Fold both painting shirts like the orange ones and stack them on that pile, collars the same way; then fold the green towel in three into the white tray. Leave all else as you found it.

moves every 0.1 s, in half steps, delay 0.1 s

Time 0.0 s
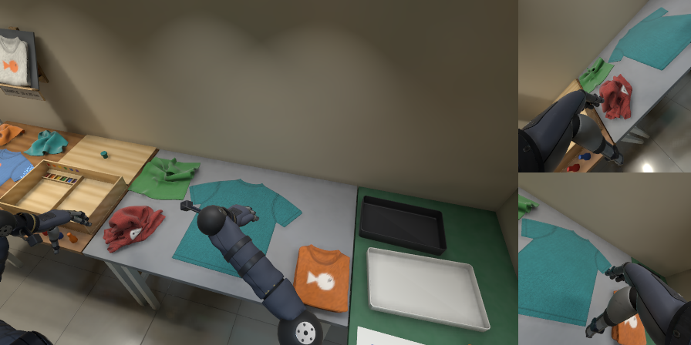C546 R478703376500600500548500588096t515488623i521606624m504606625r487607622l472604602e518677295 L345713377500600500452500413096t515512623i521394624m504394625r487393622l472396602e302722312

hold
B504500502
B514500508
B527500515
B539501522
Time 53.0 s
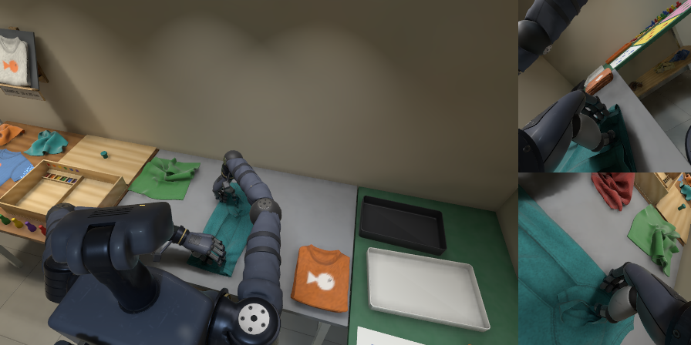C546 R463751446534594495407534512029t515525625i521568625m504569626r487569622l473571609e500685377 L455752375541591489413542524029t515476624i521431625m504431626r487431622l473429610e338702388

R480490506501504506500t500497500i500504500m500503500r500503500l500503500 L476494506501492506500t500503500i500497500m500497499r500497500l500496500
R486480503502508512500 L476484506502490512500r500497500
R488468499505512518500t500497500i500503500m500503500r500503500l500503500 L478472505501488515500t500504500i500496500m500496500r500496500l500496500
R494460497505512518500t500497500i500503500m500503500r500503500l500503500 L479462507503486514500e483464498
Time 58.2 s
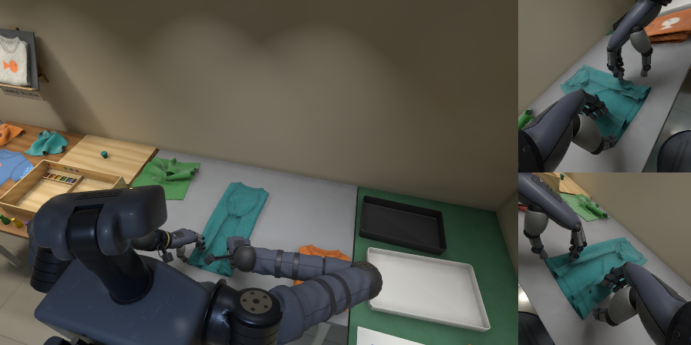C546 R471745373482598500486497599044t514517625i521576625m504576626r487576622l473578609e563692330 L438747379516598492429506430043t515482624i521424625m504423625r487423622l473421610e332699377

R482518478501512502500r500501500l500501500 L503510496498488501500
R483518482501510502500 L503508496497490499500
R485516485501508502500 L501508497497492499500
R490508489500506500500
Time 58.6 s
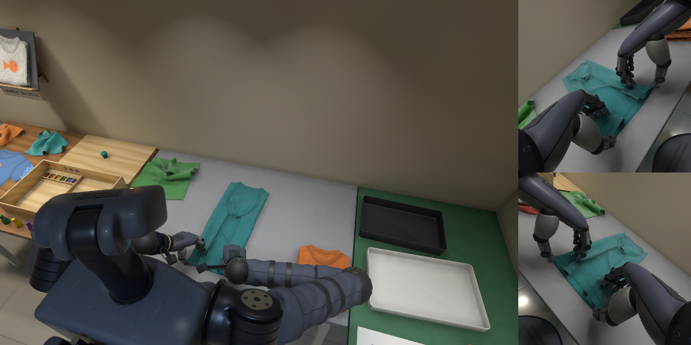C546 R467749369481598502494496600044t514517625i521576625m504576626r487577622l472579609e558700330 L438749378517598490435504424044t515482624i521424625m504423625r487423622l473421610e333702376

R496502497 L502502499500498500500
hold
L500500500
R500500500 Lt500501500r500499500
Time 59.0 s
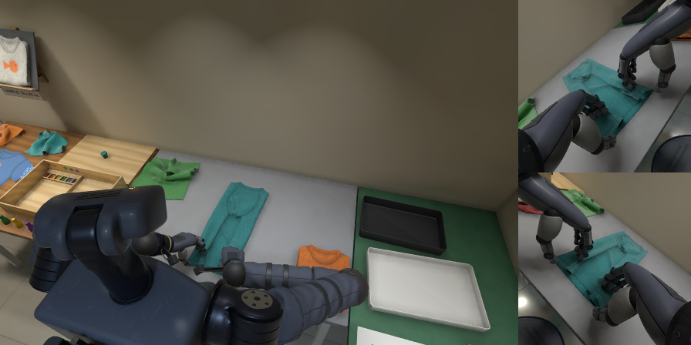C546 R466750368481598503496496600044t514517625i521576625m504576626r487577622l472579609e557703330 L438750378517598490436504423044t515482624i521424625m504423625r487423622l473421610e334703375

R499504498503500501500 L500504500502500499500
R499508498504500500500i500501500m500501500 L499508498504498498500i500499500e500502500
R499514498504500500500 L499514498504498498500e498504496
R499516498506502499500t501499500r500501500l500501500 L500516500505498497500t500501500m500499500l500499500
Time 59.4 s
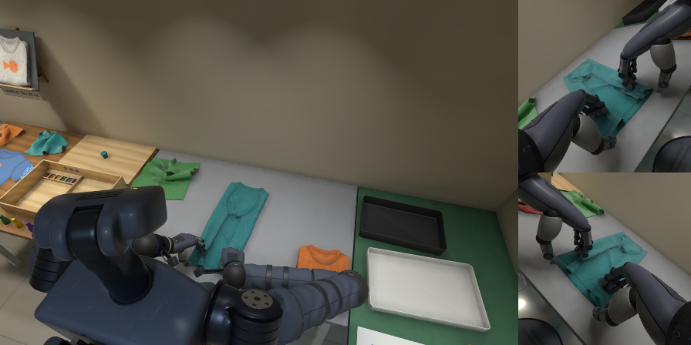C546 R466751368481598505496494600044t514517625i521576625m504577626r487577622l472579609e557703330 L438751378518598492437505423044t515483624i521423625m504423625r487422622l473421610e333704375

R499518498508502498500 L497516499507496496500
R499516498506502499500e495508496 L499516498507496496500
R499514498506500499500 L499516498505498497500
R500512500 L499512498504498498500
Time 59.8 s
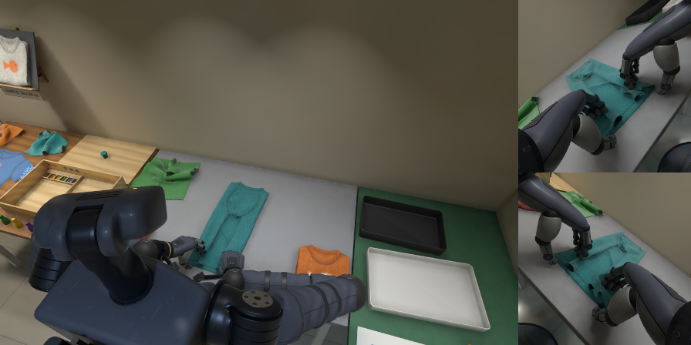C546 R466755368482598510497489599045t515516625i521577625m504577626r487578622l472580609e556706328 L438755378520598497439511422046t515484624i521423625m504422625r487422622l473420610e333706372

R500508500502502499500
L500504500
R501506502 L500504500
Rm500501499 Lt501501501
Rt500502500i500499500m500498499r500498500l500499500 Lt501499501i500501500m500501500r500502500
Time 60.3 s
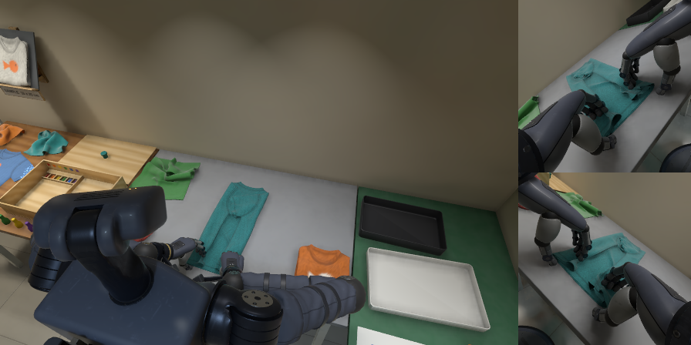C546 R465755368482598512498488599046t515516624i521577625m504577626r487578622l472580609e555707327 L438756378521598499440512421046t514483624i521423625m504422625r487422622l473420610e332706371

Rt500505500i500495500m500495500r500494500l500496500 Lt501496500i500505500m500505500r500505500l500503499
Rm500496500 Lt501495500r500505500
Rt500505500i500496500m500496500l500496500 Li500504500m500505500l500504500
Rt500502500i500499500m500499500r500495500l500494500 Lt501495500i500501500m500501500r500504500l500506500
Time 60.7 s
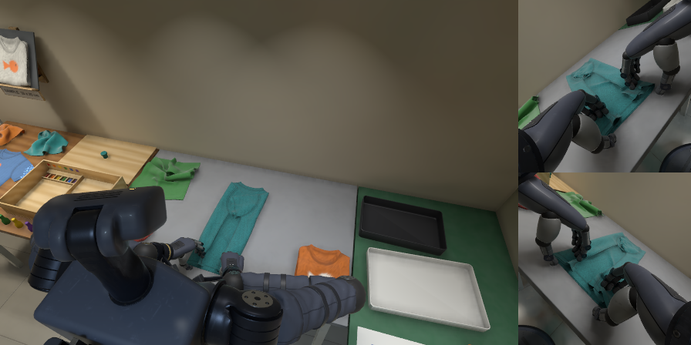C546 R465756368482598511498488599040t515518625i521573625m504573625r487573622l472576609e555707328 L438756378521598499439512421039t515481624i521427625m504427625r487427622l473423609e332706371

Rt500508499i500497500m500498500r500495500l500494500 Lt501488498i500505499m500502499r500504500l500506500
Rt501516497i500493499m500496499l500495500 Lt501481496i500509499m500504499r500504500l500505500
Rt502523495i500489498m500494499r500498499 Lt501484496i500509498m500505499r500504500l500503500
Rt500497501i500502501m500501501r500500499l500501500 Lt500495499i500504500r500504500l500503500
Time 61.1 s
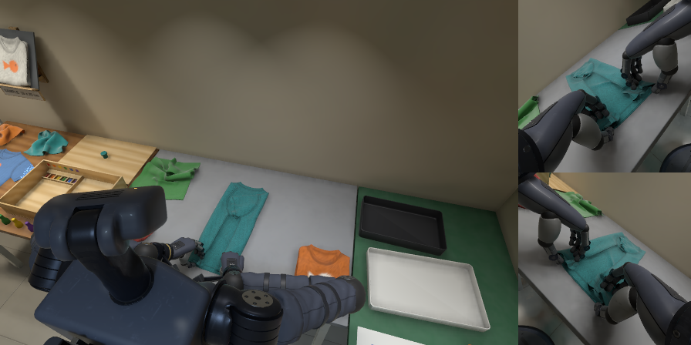C546 R465756368482598512498488599025t516529623i521568625m504570624r487568622l472570609e555707328 L438756378521598499440512421019t516466622i521434624m504430624r487431622l473430609e333707371

Ri500506501r500504500l500504500 Lt499504502i500500501r500505500l500504500
R501502497t499493502i500503501m500501501r500499500l500499500 Li500499501m500502501l500504500
Ri500498500r500495500l500495500 Lt500501501i500502500m500503501r500504500l500503500
Rt500510498i500493499m500498500 Lm500503500r500504500l500503500
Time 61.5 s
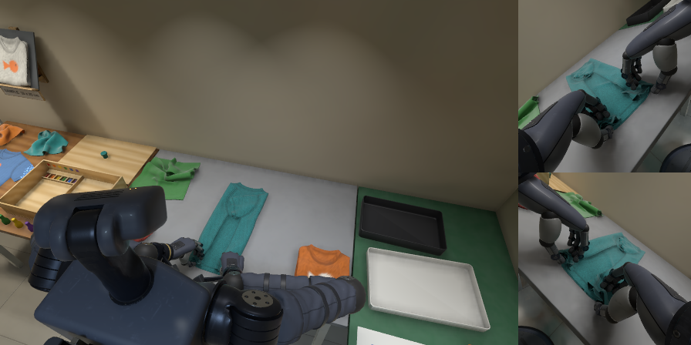C546 R465756368482598512498487599029t516526624i521569625m504570625r487568621l472571609e555707327 L438756378521598499440512421018t515467623i521435625m504433625r487435622l473434609e332707371

Rt501518496i500490498m500496499 Lt500497499i500503499m500503499l500503500
Rt502519494i500489497m500494498l500498500 L500502500500500500500i500502500r500503500
Rt501514496i500491498m500494499r500498500l500498500 Lt500493498i500504499m500503499
Ri500494498m500495499r500497500l500497500 Lt501489496i499506498m500504499
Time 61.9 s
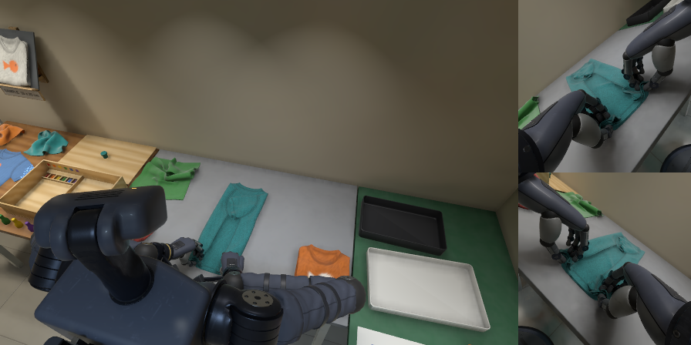C546 R466756368482598512498487599005t517543620i521559624m504566624r487564621l472566609e555707327 L438756378521598499439512421012t516464622i521438624m504435624r487438622l473437609e332707371

Rt500506498m500496500 Lt501487496i499507498m500505499r500502499l500501500
Rt500507497i499493498m500496499r500497500l501497500
Rm500497500 Li500506499m500503500r500503500l500502500
Ri500492498l500498500 Lt501491497i500507498m500503500r500503500l500502500
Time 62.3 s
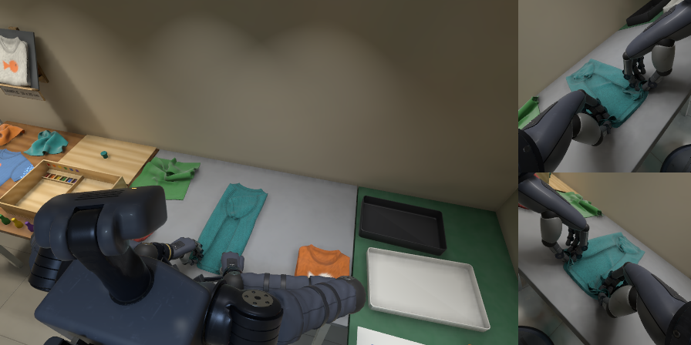C546 R466756368482598512498487599002t516544620i521559624m504562623r487560621l472562609e555707327 L438756378521598499439512421002t516457621i520441624m504439624r487439621l473438609e332707371

Rt501508497i500492498m500497500r500499500l500498500 Li500508498m500504500r500503500l500502500
Rr500498500 Lt501490496m500504499r500503500l500502500
Rt501509497i499491497m500497499l500498500 Li500509497m500504499r500503500l500502500
Rm500497499r500498500 Lt501489496r500503500l500502500
hold
R501498502t501509496i500490497 L498500501i499509497m500504499
R504488507m500497500l500499500 L501490506498500501500i499510497r500503499l500501500
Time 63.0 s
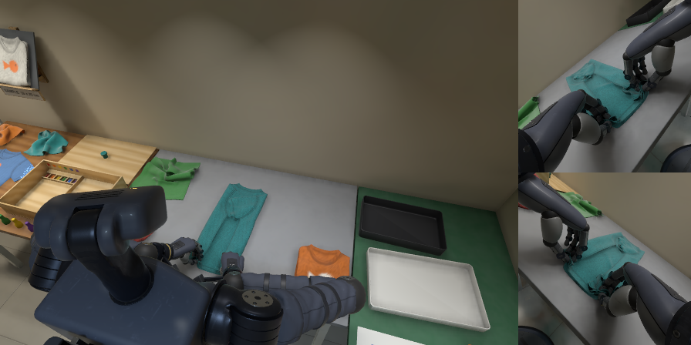C546 R466756368482598512498488599000t516544621i520559625m504560624r487557621l472559609e555707327 L438756378521598499439512421001t517457621i521441624m504442624r487443622l473442609e332707371

R505478513498500501500 L505478513496500502500t501488496
R505470518496500502500t501510496r500499500 L507468517t500492497i500509497l500501500
R506466520496500500500t501511496i499489497m500497499l500499500 L508466519497500499500t500497500i500506499m500501500r500501500l500501500
R509462520496500500500r500499500e509470520 L509464522496500500500t499498500i500505499l500502500
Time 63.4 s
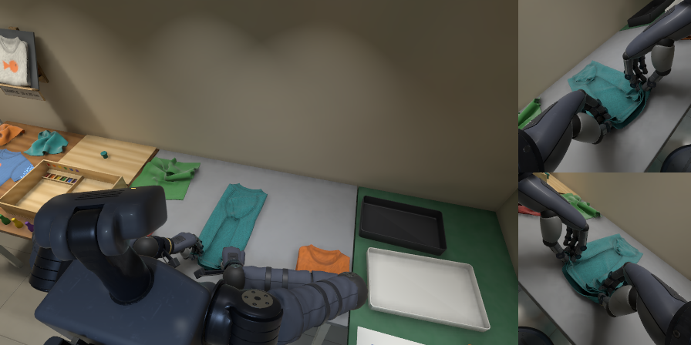C546 R467751371482598510498490599000t516544621i521559625m504559624r487556621l472558609e556705329 L439751381520598497439510421000t517457622i521441625m504443624r487446621l473443609e333705374

R509462525496498502500m500497499r500499500l500499500e510464519 L510462527496500502500i499505499r500501500
R511460530496500502500t501512495i500488496m500497499r500498500l500498500 L510460531496500502500t500496499i499506499m501502500r500502500l500502500
R513458534494500501500t501513495 L512458535494500501500i499506498
R513456538494500501500m500497499 L513456538494500501500t500495498i500506498m500502499
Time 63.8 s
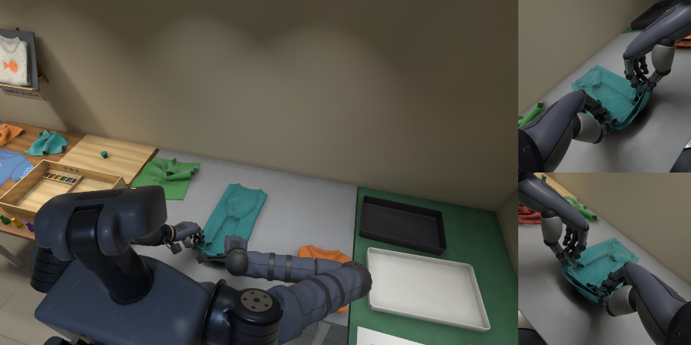C546 R469742377481598507498493600000t516544622i521558625m504558624r487554621l472556609e558698333 L441742387520598494439507421001t516459623i521443626m504443625r487447622l473446609e335701379

R515458542495500503500m500496499 L515456542496500502500t500494498m500503499r501501500l500501500
R518458547495500503500r500499500 L518458547495500503500e521470536
R520460551494500501500t501513494i499487495 L520460551494500501500r500501500
R520462555t501514494l500499500e507458517 L520462555494500501500
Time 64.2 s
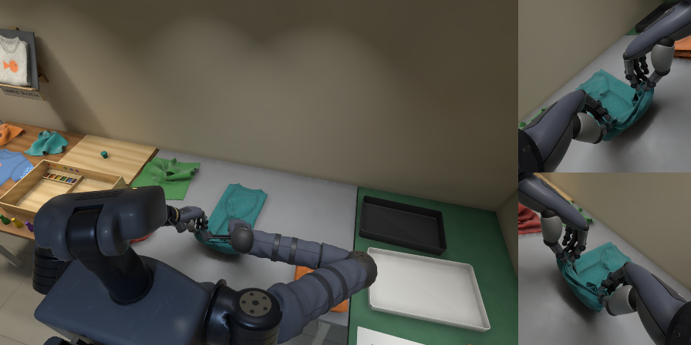C546 R472733386480598502498497600000t517544622i522558626m504557624r487553621l472556609e560689336 L444733396518598490439503421000t516459623i521443625m504444625r488448622l473447609e339695386

R519464558496500502500 L521466557494500501500
R521468561495500503500 L523468560494500501500
R524474562495500503500 L523474565
R525480564494500501500 L524480567496500502500
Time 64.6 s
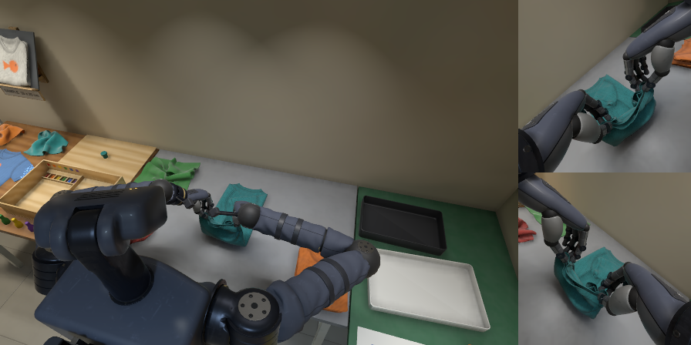C546 R477725399478598498498501600000t517544622i522558626m504557624r487553621l472555609e561681340 L449725409517597485439498421000t516459623i521443625m504445625r487449622l473447609e345691392

R524484567494500501500 L523484565495500503500
R524490567495500503500 L523490565494500501500
R523498565495500503500e488488520 L523496565494500501500
R525502564494500501500 L524502562494500501500i499506498
